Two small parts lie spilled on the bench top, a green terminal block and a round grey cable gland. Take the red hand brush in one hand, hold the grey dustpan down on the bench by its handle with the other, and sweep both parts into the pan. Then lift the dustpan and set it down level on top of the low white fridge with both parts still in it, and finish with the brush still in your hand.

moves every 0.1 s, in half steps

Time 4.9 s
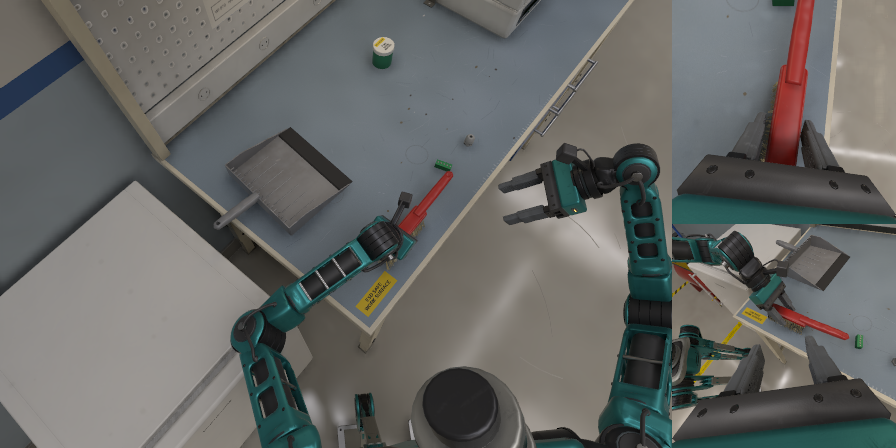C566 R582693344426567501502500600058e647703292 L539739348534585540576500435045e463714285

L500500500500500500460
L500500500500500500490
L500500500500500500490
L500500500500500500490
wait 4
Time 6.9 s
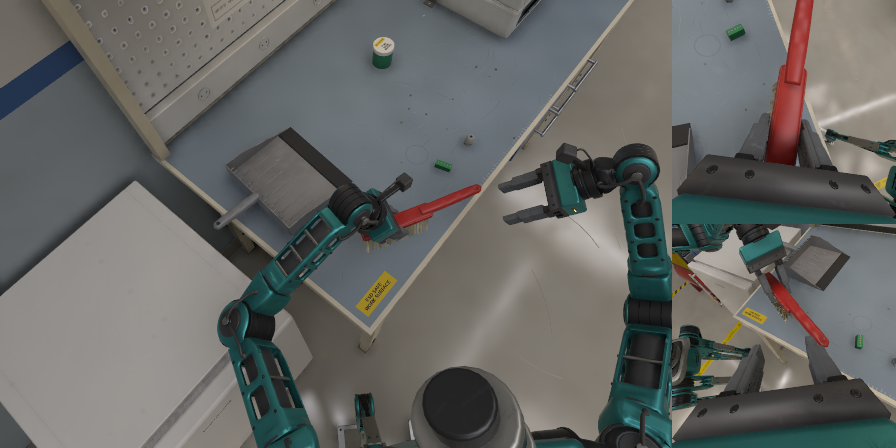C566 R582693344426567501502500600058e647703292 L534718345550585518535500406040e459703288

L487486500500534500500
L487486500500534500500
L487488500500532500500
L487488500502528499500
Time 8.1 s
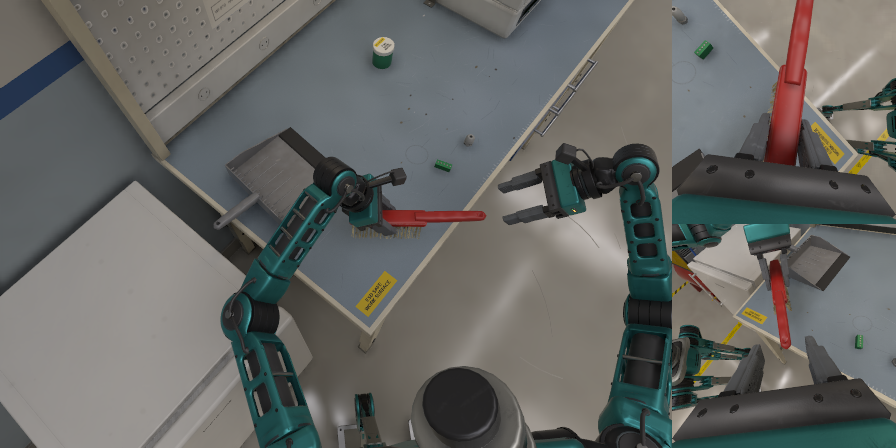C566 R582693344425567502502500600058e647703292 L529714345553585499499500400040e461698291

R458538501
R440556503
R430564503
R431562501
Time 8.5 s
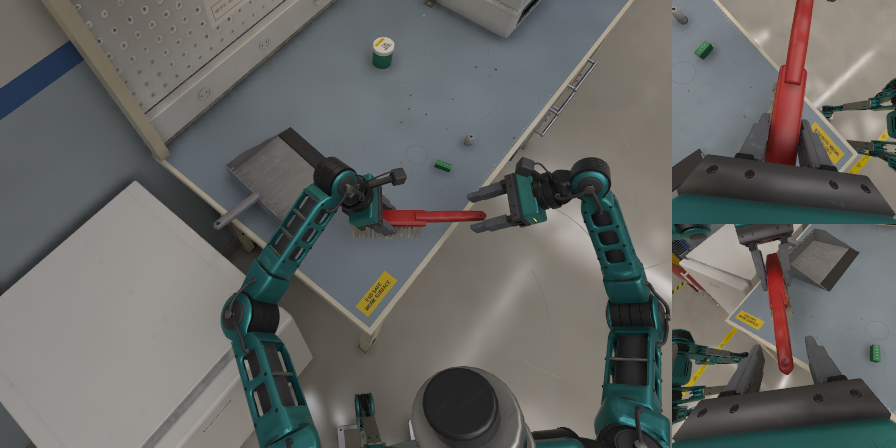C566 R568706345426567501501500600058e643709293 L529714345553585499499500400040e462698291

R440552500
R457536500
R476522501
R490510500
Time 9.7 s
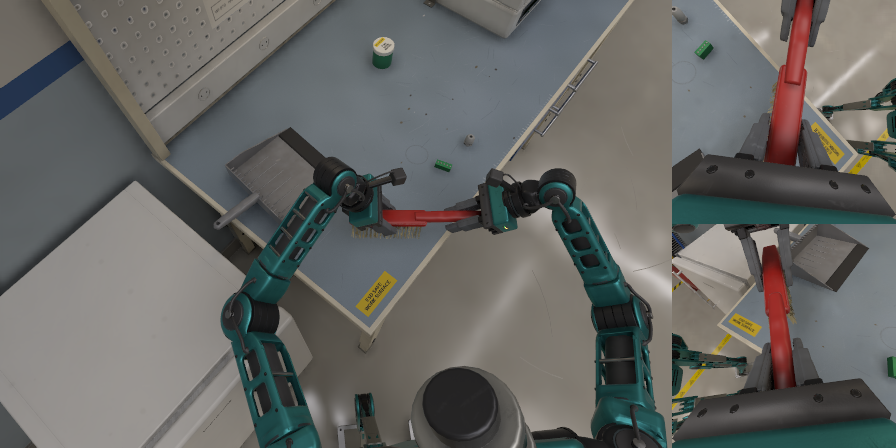C566 R560713345426567501501500600026e638714293 L529714345553585499499500400040e462698291

hold
hold
L500500500500500500530
hold
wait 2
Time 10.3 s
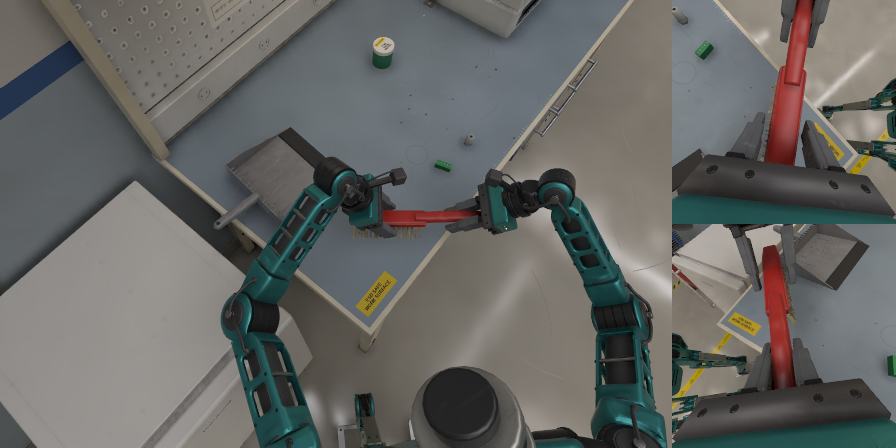C566 R560714345426568501502500600026e638714293 L530714345553585499499500400056e462698291

R500496500
hold
L497492500
L494478499
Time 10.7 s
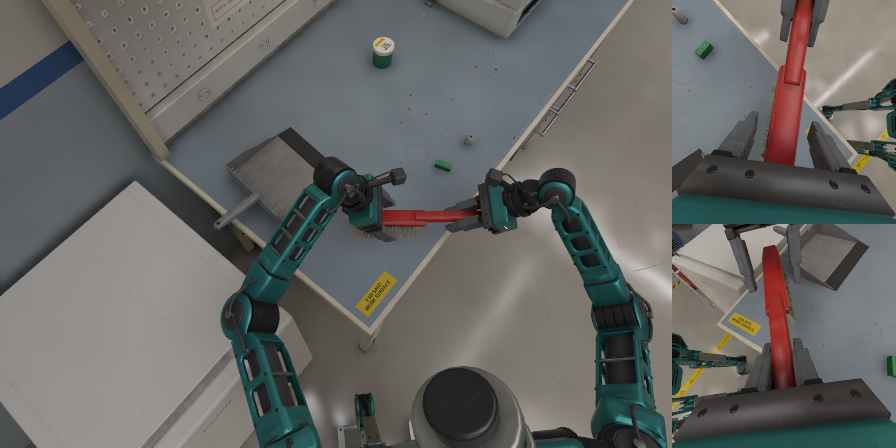C566 R560713345426567501502500600026e638714293 L529714345553585499499500400070e461698291

L486454501
L471432502500498500500e495470504
R504498505500502503500 L449438506502492499486
R513498510500508503500 L427470509500484497500
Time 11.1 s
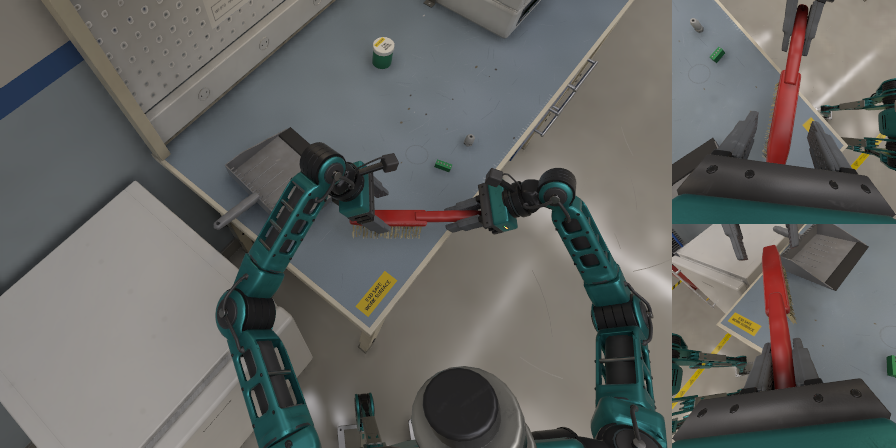C566 R560713345426567501502500600026e638714293 L523702346553585501501501400070e459692291

R527500522500516503500 L411502514499478496500
R544504535501524502500e519506486 L406522515499476496500
R552504543500530500500 L408530517502476496500
R556502545500534503500 L408534517502476496500
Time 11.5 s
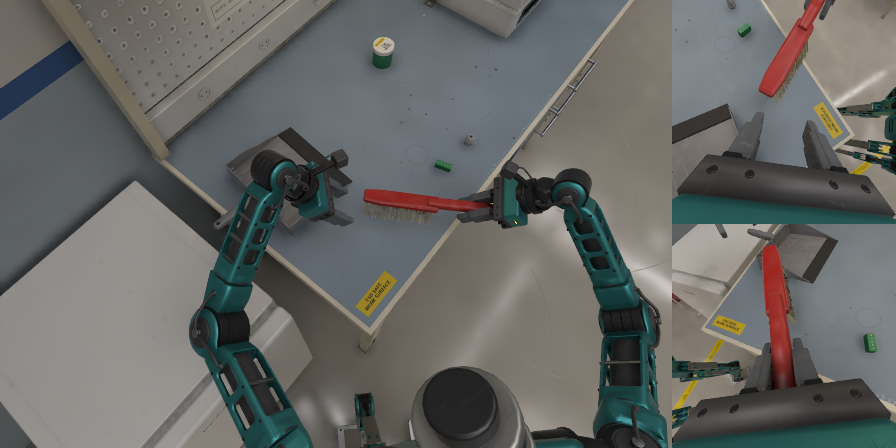C566 R569714352428568514519500598026e642714290 L503705349555583511519500402056e448695283

R558502547500534503500 L406534515500474497500
R559502546501532502500 L406532515500474497500
R559504546501532502500 L406532515502476496500
R559504546501534502500 L408534517502476496500
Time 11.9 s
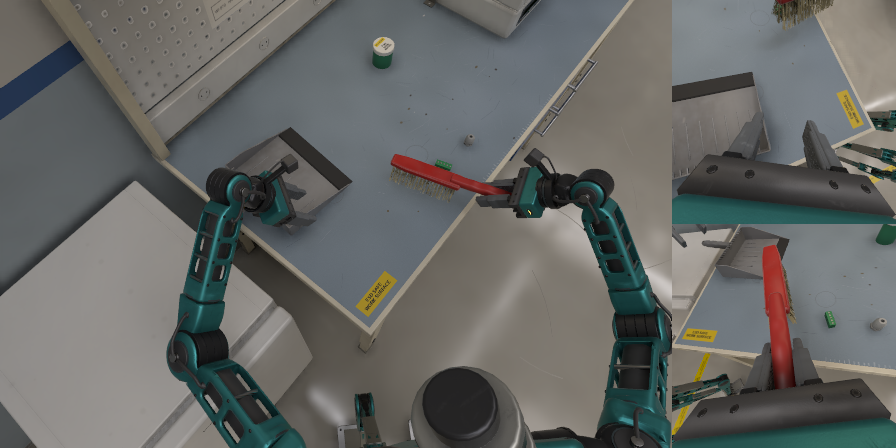C566 R582715363433567532544500590026e648713287 L482712352554581522537500407056e439698274

R559502546501534502500 L408534517502476496500
R561502544501534502500 L405534516502476496500
R561502544501532502500 L405532516502474496500
R561502544501532502500 L406532515502474496500
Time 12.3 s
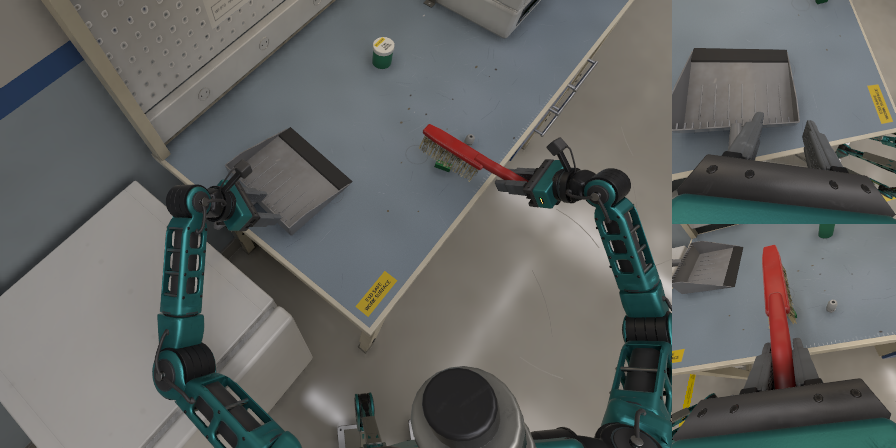C566 R595716373444567548566500575026e651712285 L461720356552579534554500416056e434700268

R559502546503532500500 L409532515503476498500
R561504544502534499500 L412530516503478498500
R560502543501532502500e497500502 L427524512502480499500
R557502540501530502500 L453516508502486499500
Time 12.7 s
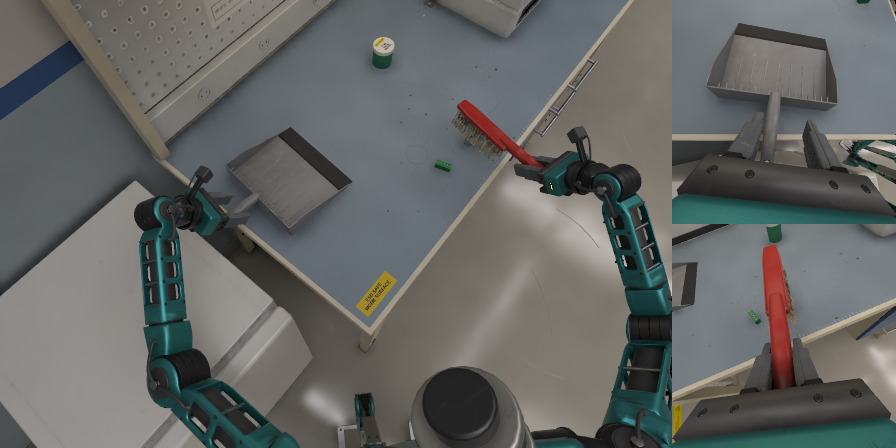C566 R609717383459568561583500556026e651711285 L442726359547577543568500426056e432700265

R546502531503524500500 L475508504
R531500522503516500500 L490504503500498500500
R516498511501510502500 L498500501
R505498504
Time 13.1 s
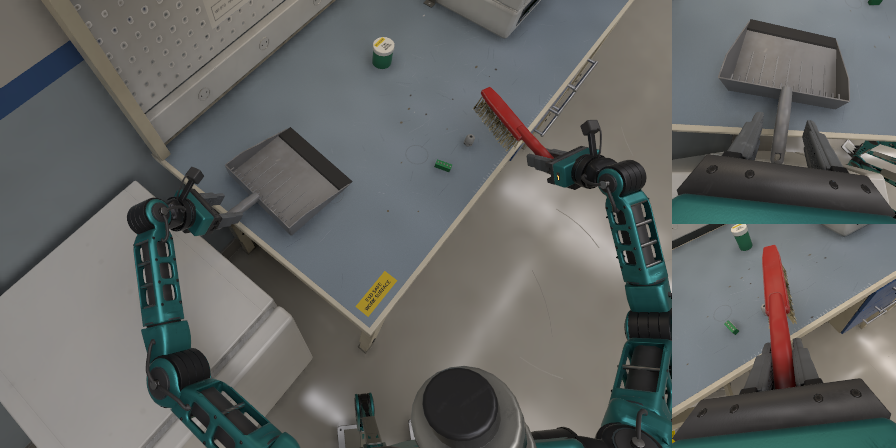C566 R616718388468568566590500544026e651710286 L439727360546576545570500428056e432700266

R500498500503500500500
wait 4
R499496498
hold
hold
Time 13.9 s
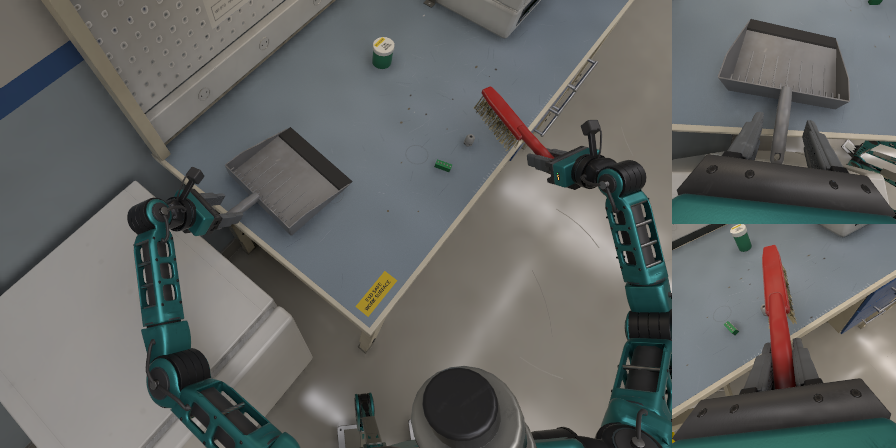C566 R616718388468568566590500544026e651710286 L439727360546577545570500428056e432700265

hold
L508514507
L516528515
L524542522
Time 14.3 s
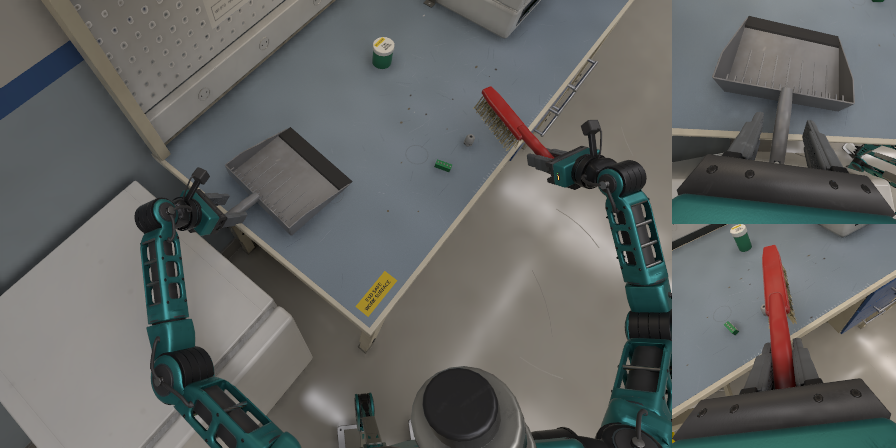C566 R616718388468568566590500544026e651710286 L441731362546577545570500429056e433701267

L528546527500498500500
L525544526
L521536522
L515526514
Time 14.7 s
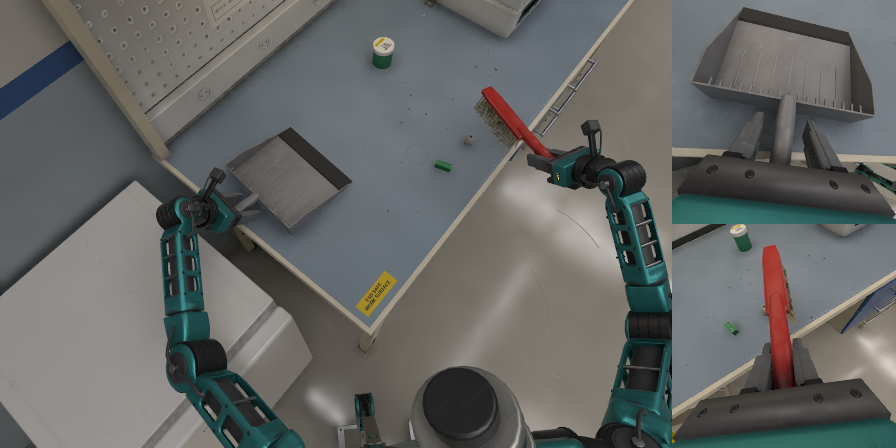C566 R616718388468568566590500544026e651710286 L446740367546577545570500429056e438704271

L509516508
hold
hold
L499498498500500500460
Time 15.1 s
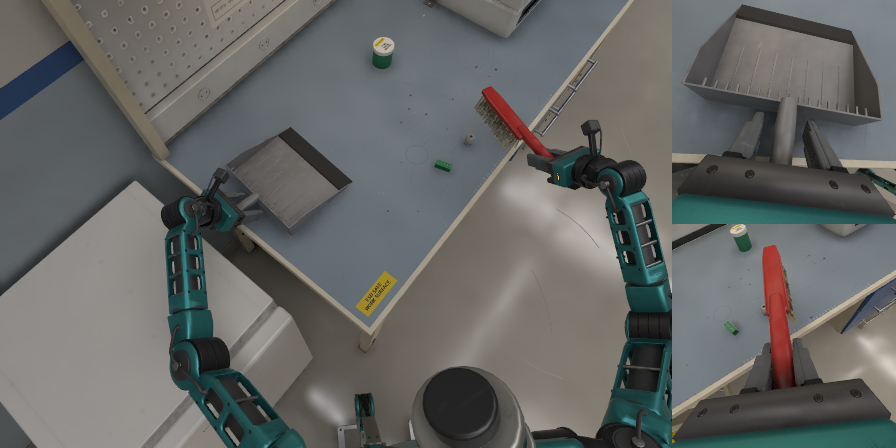C566 R616718388468568566590500544026e651710286 L447742368546577545570500429056e439705272

L500500500500500500460
L500500500500500500460
L500500500500500500460
L499500498500500500460
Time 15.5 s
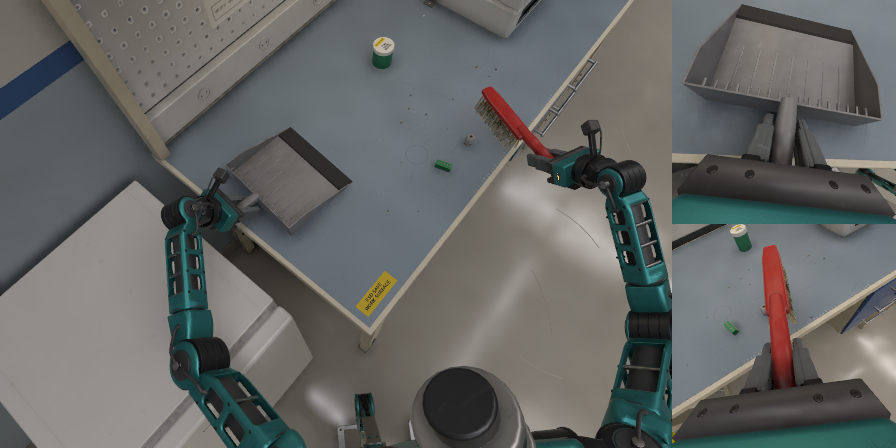C566 R616718388468568566590500544026e651710286 L447742368546577545570500429027e439705272

hold
hold
L500500500
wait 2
L510488500503502498500
L524476502505504496500
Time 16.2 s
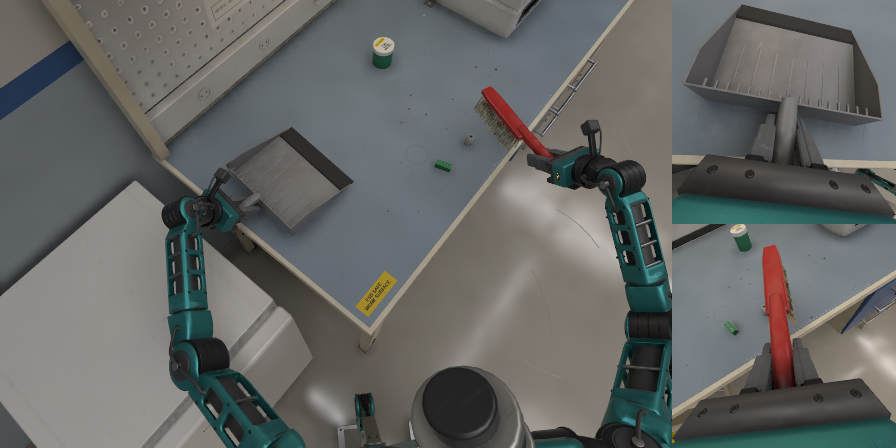C566 R616718388468568566590500544026e651710286 L448741368547576545570500428026e439705272

L552464509507510492500
L576460511510514490500
L595474514507516492500
L602490513502518496500e536514528
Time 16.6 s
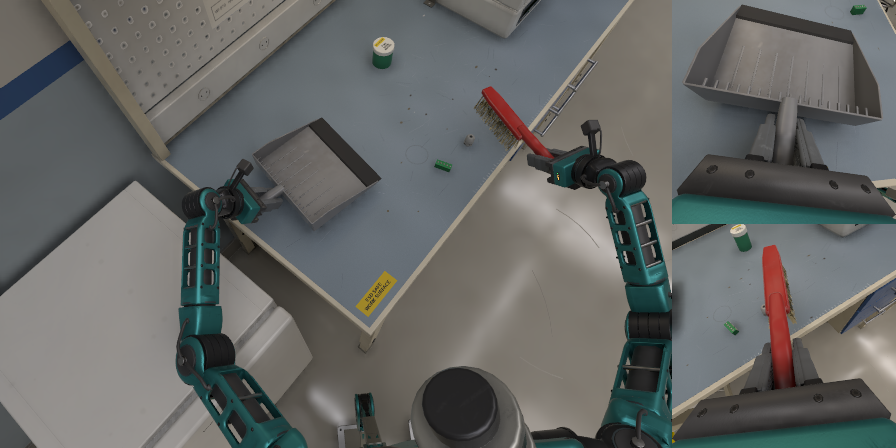C566 R616718388468568566590500544026e651710286 L466735371554573542562500421026e441705274

L605498517502520499500e544510535
L602500516502518499500
R500498500 L599502516500516500500
L594506515501516502500
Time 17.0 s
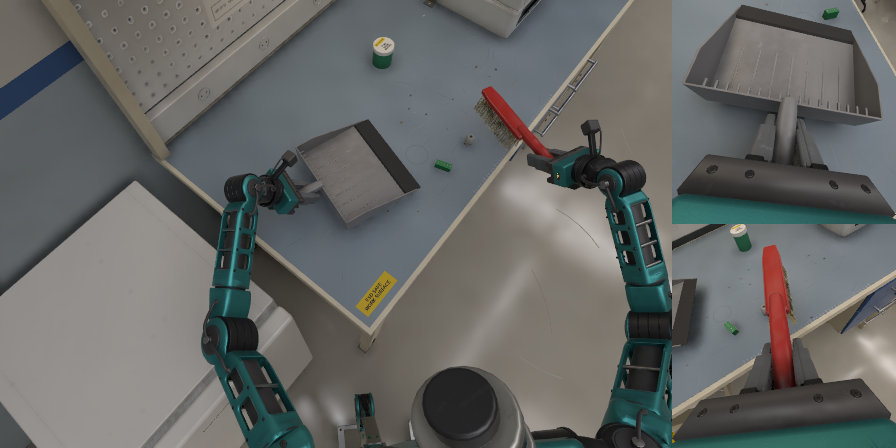C566 R616718388468568566590500544026e651710286 L488736374559574534550500414026e451706282

L576518511498514504500
L554528509496510505500
L532524506498506504500
L517514502500502503500
